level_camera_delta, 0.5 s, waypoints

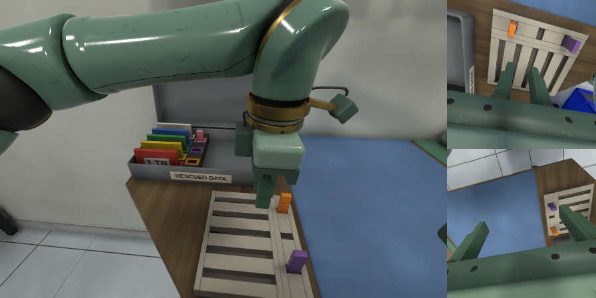R 179 83 42, 0 100 0, -100 0 10, 110. L 60 218 201, 0 100 1, -8 1 -100, 24. Base. Head 6 34. Camera 314, 0 56 83, 100 0 0

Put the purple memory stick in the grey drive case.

R500500500500500500500 L540513421500500501500 B500500500 E501500
